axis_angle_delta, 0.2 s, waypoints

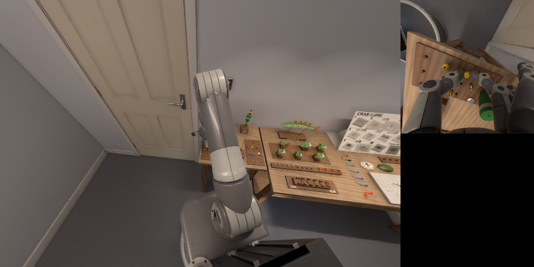R 574 -77 32, 0 0 -100, 100 -6 0, 11, tips 0 -19 176, 30 113 166, 0 15 178, -30 108 169. Camera 14 134 871, 61 -18 -77, -29 -96 0

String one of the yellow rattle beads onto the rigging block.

position: 0.0 0.0 0.6; gripper: 0.0; thumb: 0.0 0.4 -0.2; index: 0.0 -0.6 0.4; middle: 0.0 -0.7 -0.3; ring: 0.0 -0.3 0.1
